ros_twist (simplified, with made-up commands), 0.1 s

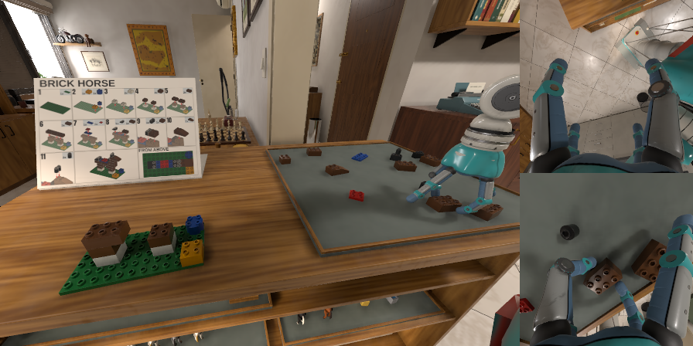R 184 -586 857, 1 0 -100, -87 49 -1, 42, tips 0 -28 123, 97 0 108, 0 28 123, -95 0 110. L 305 327 1307, 0 0 -100, 0 -100 0, 126, tips 0 73 123, 73 0 123, 0 -73 123, -73 0 123. Base. Head -35 28. Camera 151 -53 1100, 72 -51 -46, -58 -82 0

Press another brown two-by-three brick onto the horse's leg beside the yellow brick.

right_twist: {linear: {x: 0.000, y: 0.000, z: 0.000}, angular: {x: 0.00, y: 0.00, z: 0.00}}
right_gripper: {position: 0.031}
right_thumb: {thumb_x: 0.000, thumb_y: 0.000, thumb_z: 0.000}
right_index: {index_x: 0.000, index_y: 0.000, index_z: 0.000}
right_middle: {middle_x: 0.000, middle_y: 0.000, middle_z: 0.000}
right_ring: {ring_x: 0.000, ring_y: 0.000, ring_z: 0.000}
left_twist: {linear: {x: 0.000, y: 0.000, z: 0.000}, angular: {x: 0.00, y: 0.00, z: 0.00}}
left_gripper: {position: 0.126}
left_thumb: {thumb_x: 0.000, thumb_y: 0.000, thumb_z: 0.000}
left_index: {index_x: 0.000, index_y: 0.000, index_z: 0.000}
left_middle: {middle_x: 0.000, middle_y: 0.000, middle_z: 0.000}
left_ring: {ring_x: 0.000, ring_y: 0.000, ring_z: 0.000}
cmd_vel: {linear: {x: 0.000, y: 0.000}, angular: {z: 0.00}}
head: {pan: 0.00, tilt: 0.00}
